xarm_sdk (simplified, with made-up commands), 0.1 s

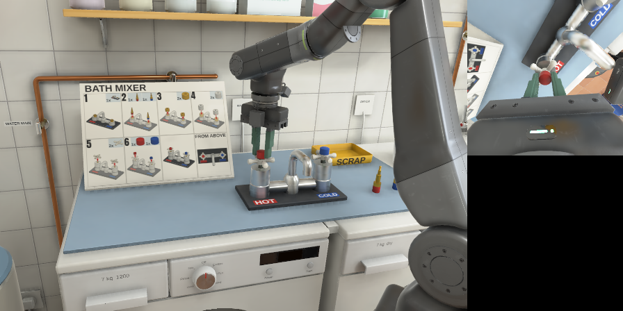R 533 -182 142, 0 0 -100, -100 -2 0, 25. Base. Camera 71 589 471, 54 -76 -36, -81 -59 3
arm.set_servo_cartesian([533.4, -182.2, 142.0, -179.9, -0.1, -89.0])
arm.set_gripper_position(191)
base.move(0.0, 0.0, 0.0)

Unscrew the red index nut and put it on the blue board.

arm.set_servo_cartesian([533.4, -181.2, 145.1, -179.9, -0.1, -62.0])
arm.set_gripper_position(0)
base.move(-0.1, 0.3, 0.0)
